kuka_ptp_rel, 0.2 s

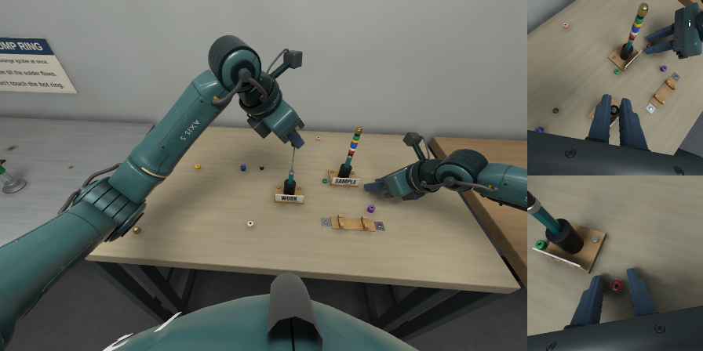R joints 75 60 -96 99 -108 35 12, 552 -249 16, 52 34 -78, 54 -84 -1, 30. L joints 57 11 -41 99 -126 95 2, 511 -23 179, 31 -49 -82, -85 -53 0, 12. Torso joints 402. Base. Head 5 45. Camera 110 7 472, 70 6 -71, 9 -100 0

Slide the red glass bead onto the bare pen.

R: GRIP(9.4)
L: PTP_REL {A1 -1.17, A2 0.36, A3 -0.63, A4 0.14, A5 -0.66, A6 -1.19, A7 -0.32}
L: GRIP(7.3)
